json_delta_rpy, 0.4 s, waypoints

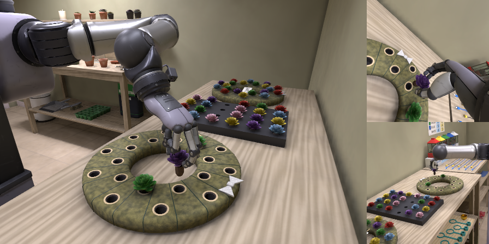R -28 -546 968, 0 -1 -100, -36 -93 1, 36, tips 13 14 105, 19 63 105, 5 62 105, -8 36 49. Base. Camera -339 -690 1177, 84 37 -39, 40 -91 1

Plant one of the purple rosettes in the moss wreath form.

{"arm": {"position": {"x": -2.2, "y": -0.3, "z": -18.9}, "grip": 0.26, "thumb": {"thumb_x": 0.0, "thumb_y": 5.2, "thumb_z": -0.4}, "index": {"index_x": -0.1, "index_y": -2.2, "index_z": -0.2}, "middle": {"middle_x": -0.1, "middle_y": -3.6, "middle_z": -1.4}, "ring": {"ring_x": 0.0, "ring_y": -1.0, "ring_z": 0.9}}, "base": {"forward": 0.1, "left": 0.0, "turn_left": 0.0}}
